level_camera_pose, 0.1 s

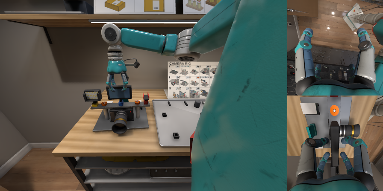R -117 183 422, -1 100 -2, -65 -2 -76, 46, tips 0 -30 123, 29 0 123, 0 30 123, -30 0 123. L -447 -241 -297, 0 100 0, 57 0 82, 126, tips 0 73 123, 73 0 123, 0 -73 123, -73 0 123. Base. Head -55 28. Camera 386, 0 47 88, 100 0 0
R471546356499600498435498424046t500500500i500500500m500500500r500500500 L388440176500600500557500582126t500500500i500500500m500500500r500500500 B500500500 E500500

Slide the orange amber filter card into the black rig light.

R471539356498600497435497424046i501500500
